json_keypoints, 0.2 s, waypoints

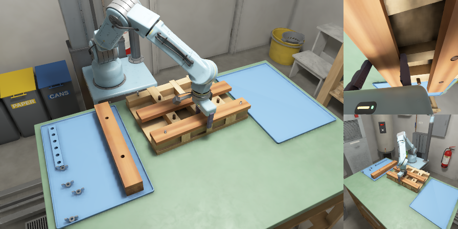R 565 233 77, 0 0 -100, -100 -6 0, 67. Base. Camera 1234 -187 821, -66 30 -69, 41 91 0
{"arm": {"points": [564.7, 233.5, 196.6, 608.3, 235.9, 76.5, 521.1, 230.5, 76.6]}, "base": [0.0, 0.0, 0.000]}

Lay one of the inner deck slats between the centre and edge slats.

{"arm": {"points": [562.1, 233.3, 205.5, 606.0, 235.8, 85.6, 518.8, 230.4, 85.5]}, "base": [0.0, 0.1, 0.000]}
